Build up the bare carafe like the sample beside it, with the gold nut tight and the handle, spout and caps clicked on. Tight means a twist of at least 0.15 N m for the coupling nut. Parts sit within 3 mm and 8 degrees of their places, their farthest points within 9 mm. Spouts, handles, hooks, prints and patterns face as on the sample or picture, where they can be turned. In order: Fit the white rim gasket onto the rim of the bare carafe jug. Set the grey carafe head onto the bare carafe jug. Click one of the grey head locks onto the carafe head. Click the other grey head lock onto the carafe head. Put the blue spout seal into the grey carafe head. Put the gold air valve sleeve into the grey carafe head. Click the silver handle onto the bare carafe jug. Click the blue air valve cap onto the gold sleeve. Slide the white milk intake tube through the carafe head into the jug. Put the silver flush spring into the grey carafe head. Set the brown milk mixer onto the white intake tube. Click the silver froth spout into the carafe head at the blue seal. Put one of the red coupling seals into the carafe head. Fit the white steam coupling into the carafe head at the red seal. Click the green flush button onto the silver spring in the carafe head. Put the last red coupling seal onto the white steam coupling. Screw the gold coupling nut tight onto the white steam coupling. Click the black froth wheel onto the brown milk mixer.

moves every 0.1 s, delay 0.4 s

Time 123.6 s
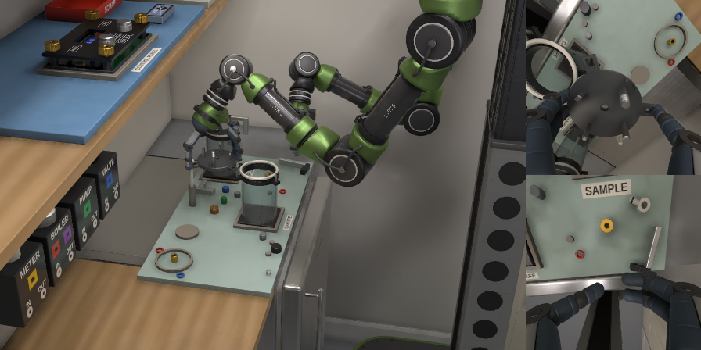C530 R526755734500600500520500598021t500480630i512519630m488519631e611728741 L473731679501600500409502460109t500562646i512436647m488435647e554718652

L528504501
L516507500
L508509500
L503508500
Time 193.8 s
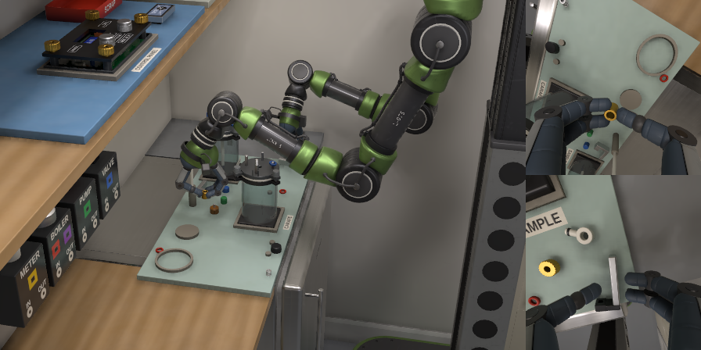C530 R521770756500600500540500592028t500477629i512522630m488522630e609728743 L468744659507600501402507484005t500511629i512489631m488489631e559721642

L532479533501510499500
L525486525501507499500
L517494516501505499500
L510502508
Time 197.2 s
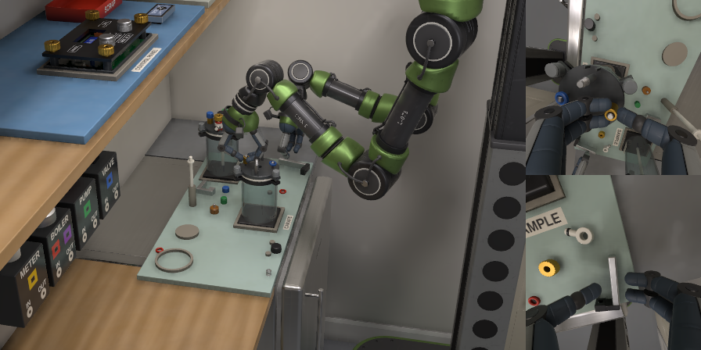C530 R521770756500600500540500592028t500477629i512522630m488522630e608728743 L491737684510599499401510510005t500512629i512489630m488489631e567724647

L501502499
hold
hold
R501507500500501500500
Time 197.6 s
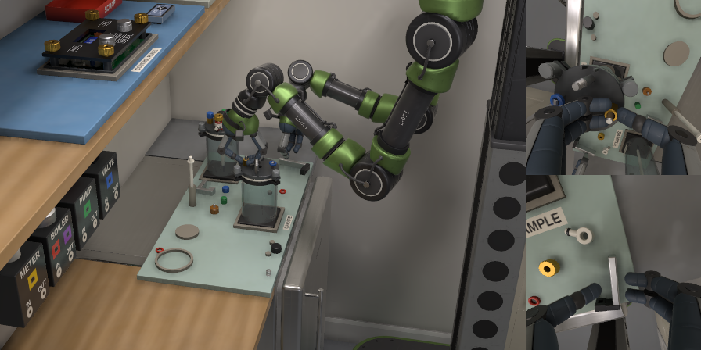C530 R521770756500600500540500592028t500477629i512522630m488522630e608728743 L491738684510599499401510510005t500512629i512489630m488489631e568724647

R501515500500502500500
R501521500
R501521500
R501515500
Lt500497499m500505497
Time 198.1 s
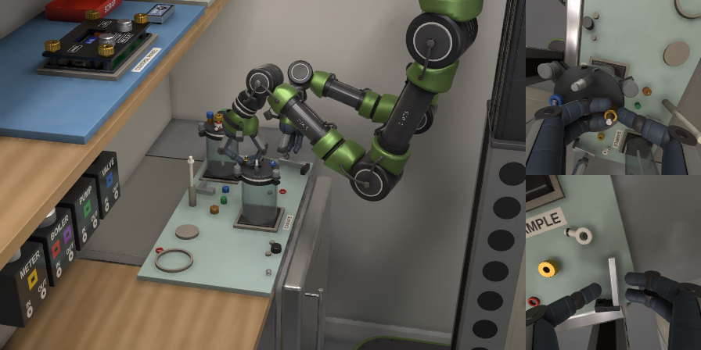C530 R521771756500600500540500592028t500477629i512522630m488522630e608728743 L491739684510599499401510510005t500511629i512489630m488489631e568724647

R501502499
hold
hold
Rt500505500i500495500m500495500 Lt500499500i500502499m500502499
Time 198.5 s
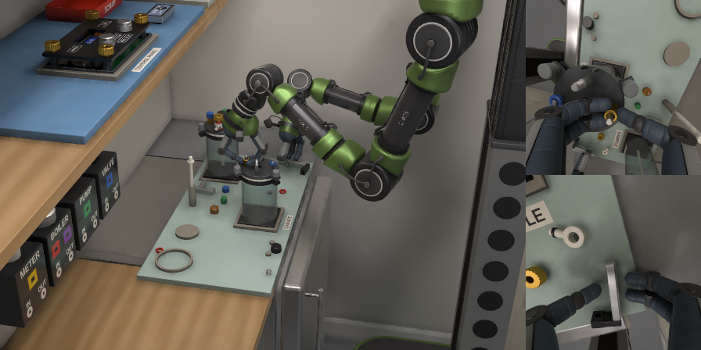C530 R521776756500600500541500591028t500477629i512522630m488522630e609728743 L491739684510599499401510510005t500511629i512489630m488489631e568724647

Lt500499500i500501500m500500501
Rt500505500 Lt500502500i500498500m500498500
Rt500505500i500495500m500495500 Lt500503500i500497500m500497500
Rt500505500i500495500m500495500 Lt500504500i500495500m500496500
Rt500505500m500495500 Lt500509500i500491500m500491500
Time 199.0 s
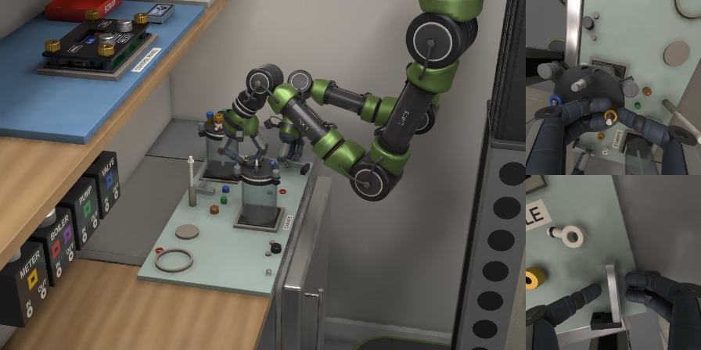C530 R521777756500600500541500591027t500477629i512522630m488521630e610728743 L491739684510599499401510510005t500512629i512489630m488489631e568724647

Rt500505500i500495500m500495500 Lt500512500i500491500m500491500
Rt500505500i500495500m500498500
Rt500501500i500500501 Lt500504500i500497500
Rt500503497i500498498m500497498 Lt500500501
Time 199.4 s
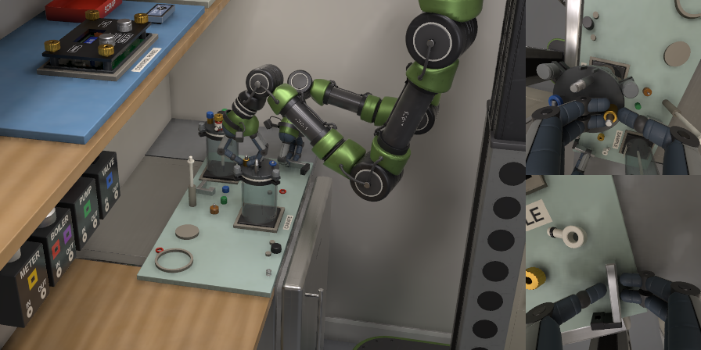C530 R521777756500600500541500591014t500484629i512515630m488515630e610728743 L491739684510599499401510510010t500514629i512487631m488487631e569724646

Rt500506495i500496497m500495497 Lt500498501
Rt500508494i500494496m500494496
R501495500m500494497 L501498500t500499500
R501486499t500507496 L501497500
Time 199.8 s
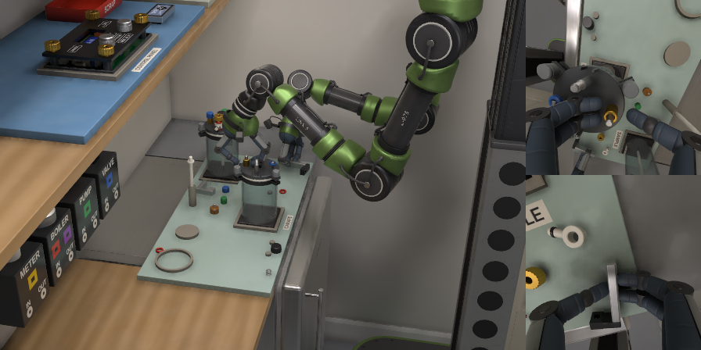C530 R521777756500600500541500591009t500487630i512513631m488513631e610728743 L491739684510599499401510510029t500525629i512479631m488479631e569724646

R499474496498500499500 L501496500
R496462489496500497500
R492453480492499494500 L501493499
R488448469489498492500 L501485499
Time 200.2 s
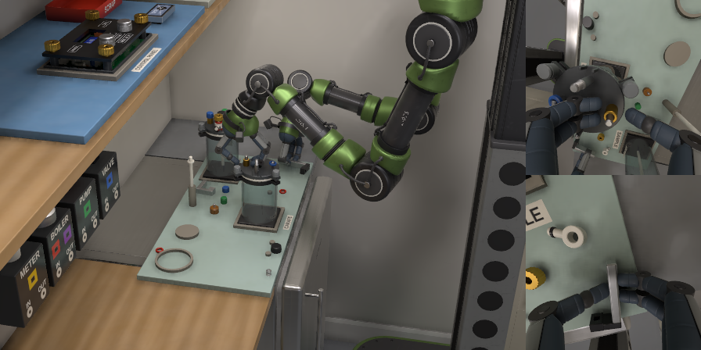C530 R521777756500600500541500591007t500488628i512512630m488512630e610728743 L491739684510599499401510510028t500523630i512478631m488478631e569724646

R486447461486497490500 L503473499501501502500
R484448455485497489500 L508462498501502506500
R484451452484496487500 L516456498501504511500
R484453449483496487500 L524455499501506517500
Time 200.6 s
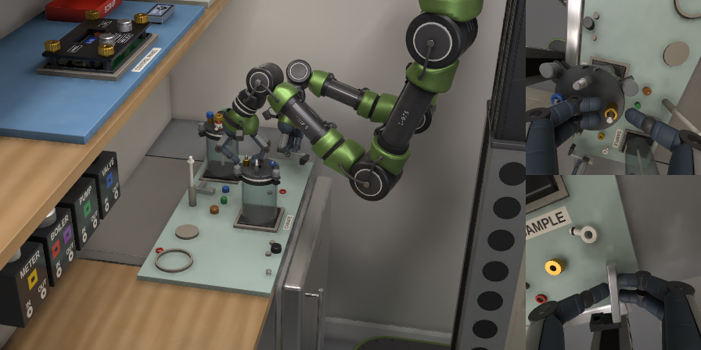C530 R520767754502600496541502591007t500488628i512512630m488512630e606728744 L491738684510599499401510510028t500523630i512478631m488478631e568724647

R483456448483496486500 L529459501501508521500
R481459447482496486500 L530465504500509523500
R480464449482495485500 L529472507500509523500
R479469452481496485500 L527478510499510523500
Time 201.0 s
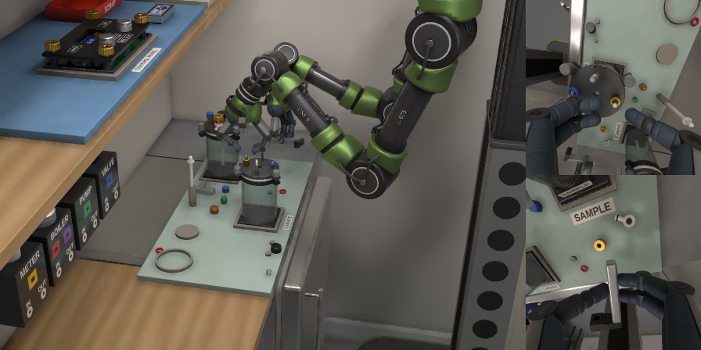C530 R515750740514597481539512591007t500488628i512512630m488512630e594726746 L493728684505600499401505512028t500523630i512478631m488478631e567723648

R479475457481496485500 L525484514498510523500
R479481463482497485500 L524488516497511523500
R482486470484498487500 L523492518496512522500
R485491476486499489500t500506498m500493497 L522495519496513522500
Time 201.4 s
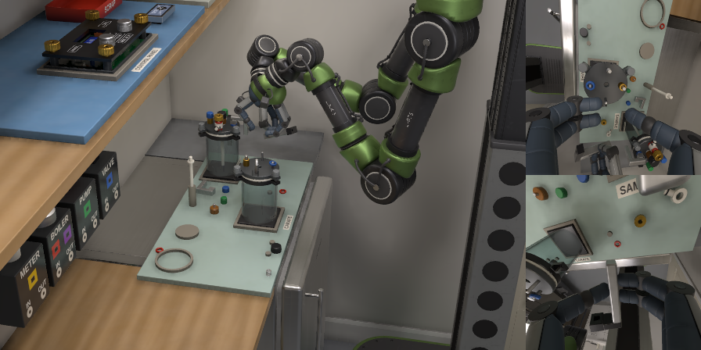C530 R510737723531588465537523590007t500488628i512512630m488512630e580721746 L501716685480598500404481521028t500523630i512478631m488478631e577726645

R489496483490500492500 L520498518495513521500
R493500489493500495500 L519499518494513521500
R497502494 L518500516494512519500
R499503497498500499500 L516501514494511518500
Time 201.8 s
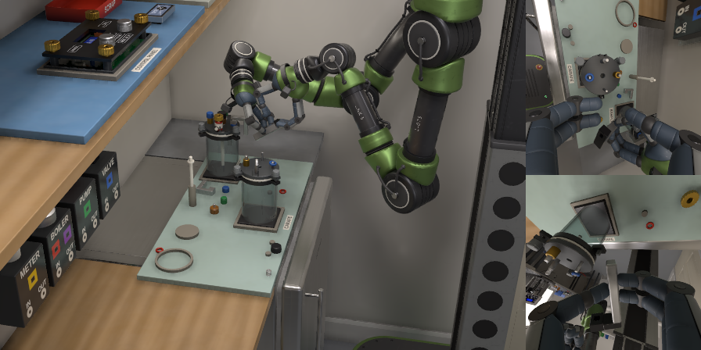C530 R503730709547573450539534586007t500488628i512512630m488512630e568715745 L508711690456590501415458532028t500523630i512478631m488478631e589728638

L513501510494509515500
L510501507495507512500
L505502505497505508500
L499505503
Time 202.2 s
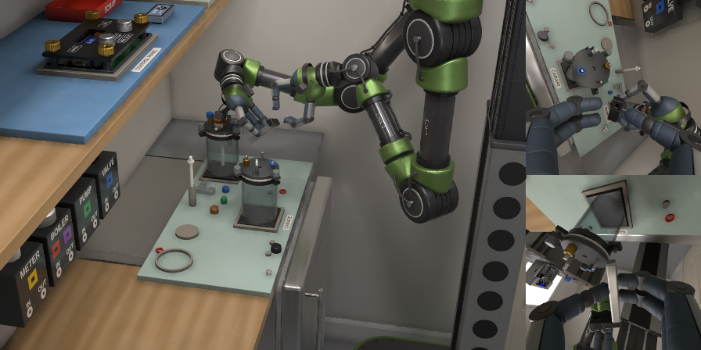C530 R500729705552564444541539582007t500488629i512512630m488512630e564713744 L513710696437577503433443547028t500523630i512478631m488478631e597728627

L495506501
L495505500
L497503500
hold
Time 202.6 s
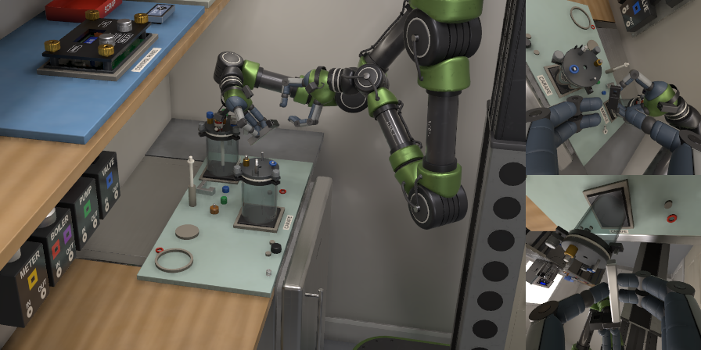C530 R500729704552564443541539582007t500488629i512512630m488512630e563713744 L516710699426567505446437556028t500523630i512478631m488478631e599728620

L500501500
hold
L501500500
hold
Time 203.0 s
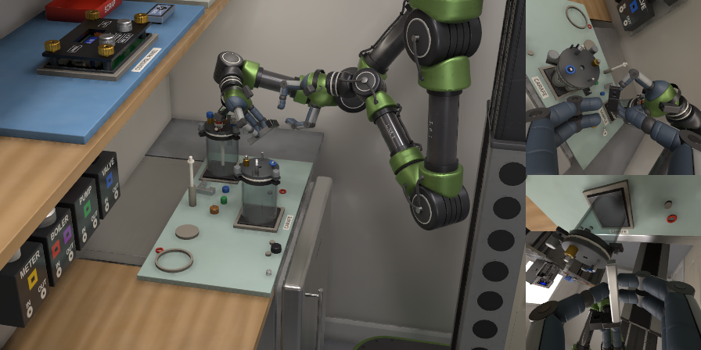C530 R500729704552564443541539582007t500488629i512512630m488512630e563713744 L515712700425566505447436556028t500523630i512478631m488478631e600727619

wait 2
L493505500500501500500
L485511500500502501500
L480515500
L481515501
L488511501
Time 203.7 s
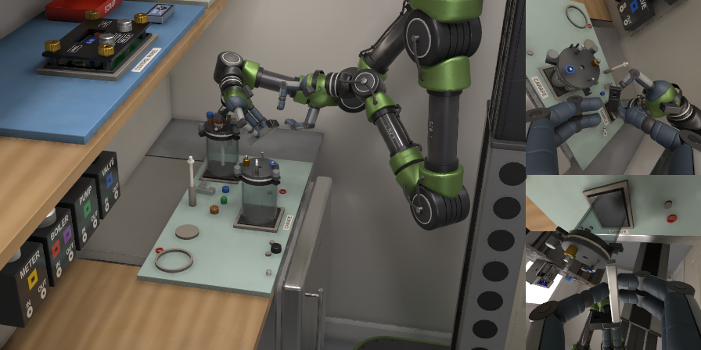C530 R500729704552564443541539582007t500488629i512512630m488512630e564713744 L514712700425566506447436556028t500523630i512478631m488478631e600727619

L494506501
hold
hold
hold
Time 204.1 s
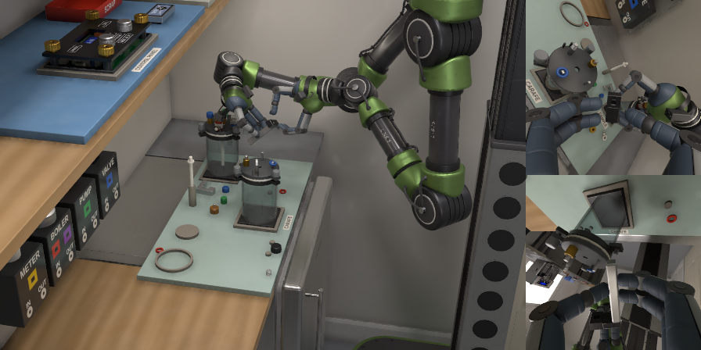C530 R500729704552564443541539582007t500488629i512512630m488512630e564713744 L509716700425566507449436557028t500523630i512478631m488478631e601727620

L501499499500501500500t500495500i500505500m500505500
hold
Lt500495500i500505500m500505500
Lt500495500i500505500m500505500
Lt500495500i500505500m500505500
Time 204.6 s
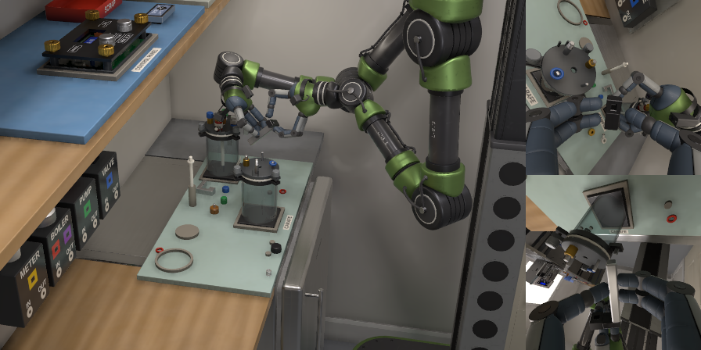C530 R500729704552564443541539582007t500488629i512512630m488512630e564713744 L507718700425566507449436557028t500523630i512478631m488478631e601727620

Lt500495500i500505500m500505500
Lt500498499i500501499m500501499
Lt500495496i500503497m500503497
Lt500492494i500505496m500506496
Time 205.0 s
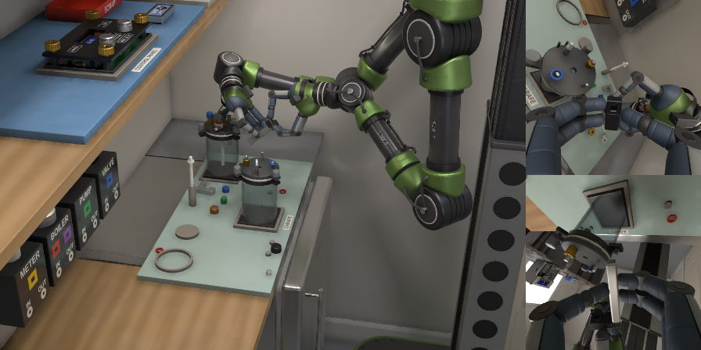C530 R500729704552564443541539582007t500488629i512512630m488512630e564713744 L507718700425566507449436558016t500517630i512484631m488484631e602727620

Li500506496
Li500507497m500507497
Lt500493496
hold
hold
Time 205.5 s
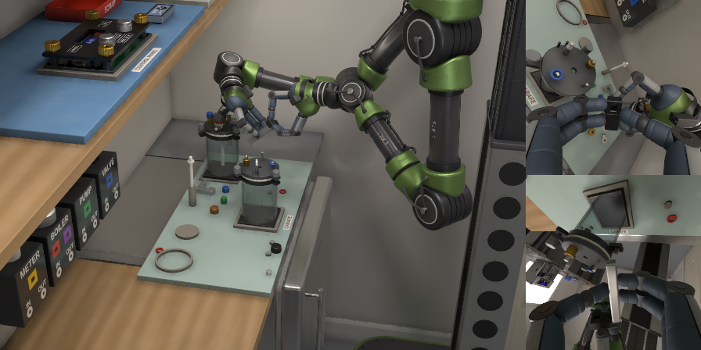C530 R500729704552564443541539582007t500488629i512512630m488512630e564713744 L507718700425566507449436558014t500515629i512485630m488484631e602727620

hold
hold
L502499501
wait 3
Rt500505497i500496498m500495497
R500499501t500502499i500499499m500498499
Rt500499500i500501500m500501500
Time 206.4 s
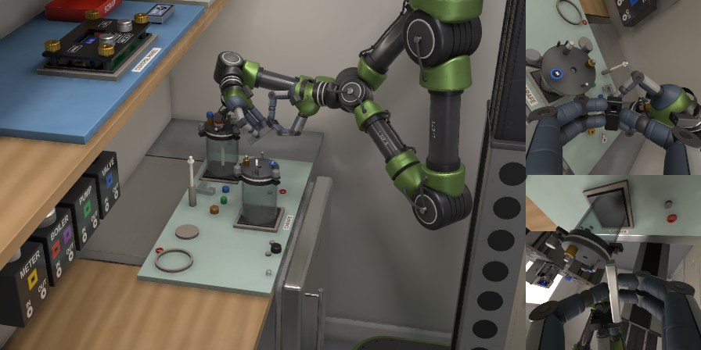C530 R500729704552564443541539582007t500488629i512512630m488512630e564713744 L507718700425566507449436558013t500515629i512485630m488485630e602727620

R499498501t500498500i500502500m500502500
R496493505t500497500i500503500m500503500
R492488510t500496500i500504500m500504500
R489484514t500493500i500506500m500506500 L501497500501499499500
R489483517501500500500 L501496500501499497500
R492486520505502501500 L500497500502497493500
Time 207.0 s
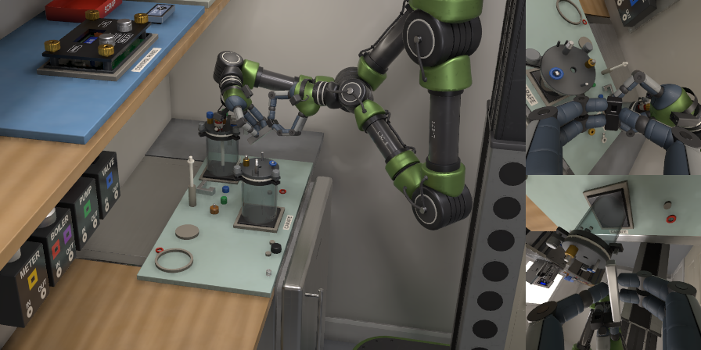C530 R500729705552564443541539582011t500486629i512514630m488514631e563713744 L507718700425566507449436558013t500515629i512485630m488485630e601727620

R496491523509504502500 L499501500503496488500
R501496528514507504500 L498505500504494484500
R504500531517508505500 L498508501504493481500
R506502535519510506500 L498510501504492479500
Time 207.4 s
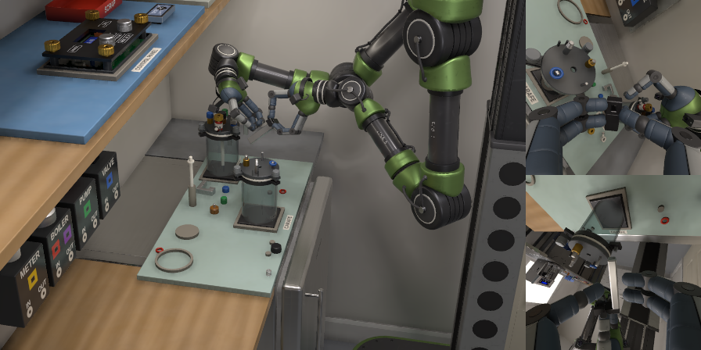C530 R496724709552564444541539582023t500479629i512519630m488519631e560710746 L507717700426567507448436557013t500515629i512485630m488485630e601727621

R507503535520511506500 L499512502504491478500
R507503536520511507500 L498513502503491478500
R507503535520512507500 L498514502503490478500
R507503535519512508500 L497515501502490478500
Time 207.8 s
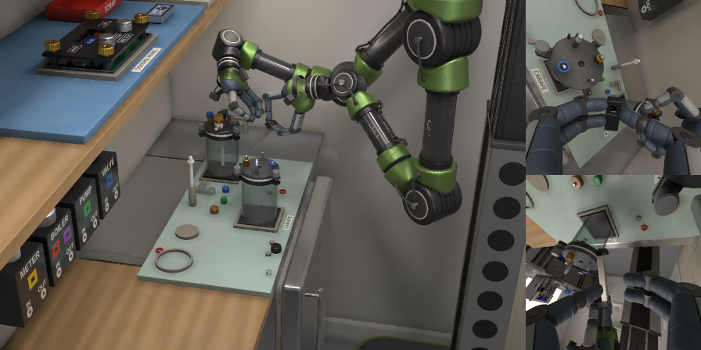C530 R495724718545574450546528584024t500479629i512520630m488520631e560710748 L506720700439579506434445550013t500515629i512485630m488485630e597728627

R507503535519512508500 L497516500502489478500
R507503536519513509500 L496517499501489478500
R507503535518513509500 L496518498500489479500
R507503535518513510500 L495518498499490480500
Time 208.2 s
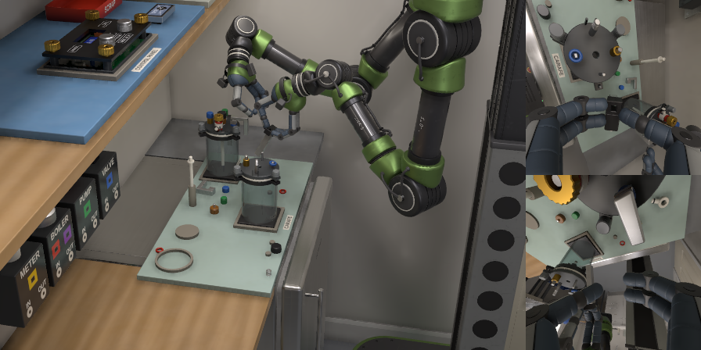C530 R497725730533587463555514582024t500479629i512520630m488520631e565713750 L506724701459591504417461541013t500515629i512485630m488485630e591728636

R507504535517513510500 L495518497499491482500
R507503533516513510500 L496519497499493486500
R507504531514512510500 L497519497499494489500
R506503526512511509500 L499517498
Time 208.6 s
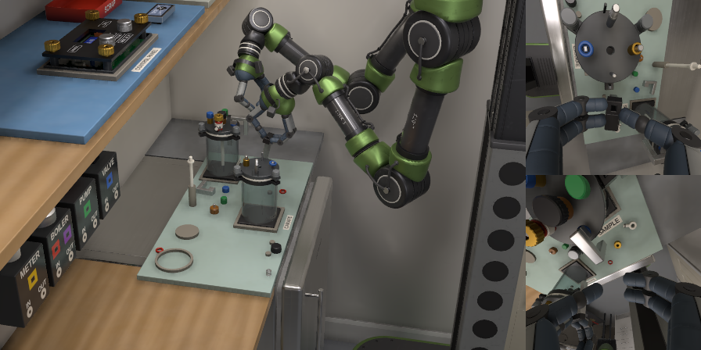C530 R498727742520595478566504575024t500479629i512520630m488520631e571717751 L505731701482598502406483529013t500515629i512485630m488485630e583727643

R505504521510509507500 L500514498
R504504514507506505500 L501510499
R503505508 L501507499
R502504503502502502500
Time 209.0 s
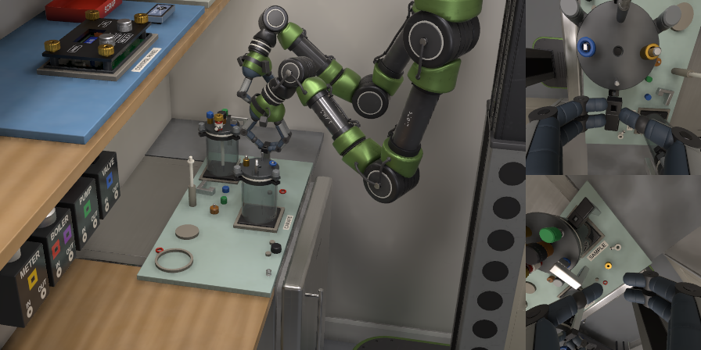C530 R500728754506599492576500565024t500479629i512520630m488520631e578720751 L504737700498600500402499522013t500515629i512485630m488485630e577726647

R501503501
hold
R501500500
hold
